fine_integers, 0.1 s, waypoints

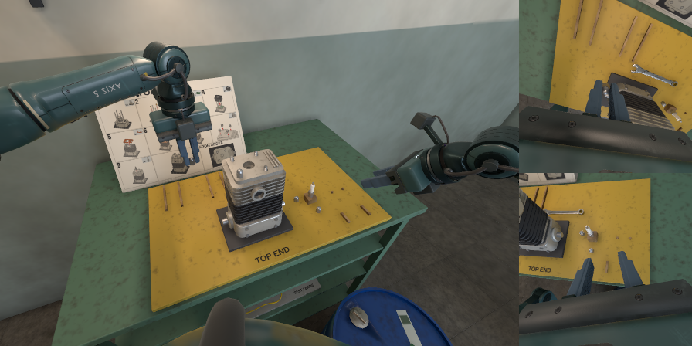R 450 -315 169, 58 33 -74, 50 -87 0, 40. L 548 99 192, 0 0 -100, 37 -93 0, 12. Base. Head -7 41. Camera 113 -10 513, 75 -9 -66, -12 -99 0
45049,-31525,16867,-26821,-7179,-10288,3982,54823,9873,19245,-30852,-5908,13,1201,0,0,0,-1235,7198

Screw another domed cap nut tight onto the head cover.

45047,-31506,16911,-26788,-7275,-10252,3982,53629,3532,23688,-28320,-13625,4,664,1,3,1,-1355,7198
